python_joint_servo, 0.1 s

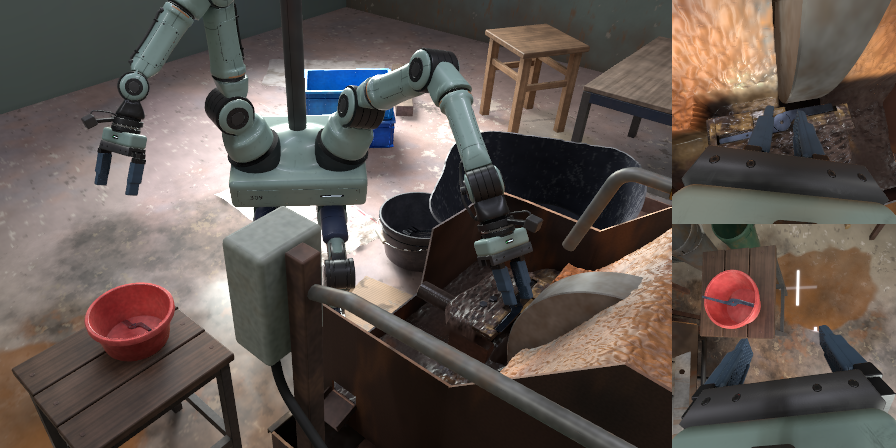R joints 60 -28 16 136 34 21 142, 228 -404 292, 44 -23 -87, -56 -82 -7, 94. L joints 14 28 -2 75 141 -23 32, 558 434 223, 56 27 -78, 43 -90 0, 30. Torso joints 6. Camera 1415 55 1007, -82 3 -58, 4 100 0
right.servo_j([1.041, -0.488, 0.288, 2.380, 0.597, 0.360, 2.473])
right.gripper.move(0.094)
left.servo_j([0.250, 0.494, -0.030, 1.307, 2.462, -0.393, 0.551])
left.gripper.move(0.030)
torso.move(0.006)

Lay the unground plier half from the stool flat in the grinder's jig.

right.servo_j([1.040, -0.488, 0.287, 2.380, 0.597, 0.360, 2.472])
left.servo_j([0.238, 0.391, -0.017, 1.389, 2.465, -0.428, 0.552])
